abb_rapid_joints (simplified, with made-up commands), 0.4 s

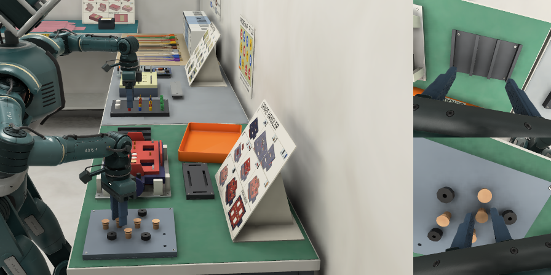R joints 72 79 -90 125 77 -78 17, 337 -326 26, 0 0 -100, -51 86 0, 30. L joints 83 87 -79 121 91 -93 33, 349 386 138, 1 0 -100, 2 100 0, 86. Torso joints 427. Base. Camera 427 -1732 763, 9 94 -34, 100 -9 2
T_ROB_R: MoveAbsJ [72.0,78.7,-89.7,124.9,77.2,-77.9,17.2], v10, fine, tool0;
T_ROB_R: g_MoveTo 29.6;
T_ROB_L: MoveAbsJ [83.1,86.8,-78.9,120.9,91.4,-93.1,33.1], v10, fine, tool0;
T_ROB_L: g_MoveTo 85.5;
Set_torso [426.9];
Set_base [0.0,0.0,0.0];

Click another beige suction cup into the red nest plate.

T_ROB_R: g_MoveTo 1.9;
Set_base [-0.1,-0.1,0.0];
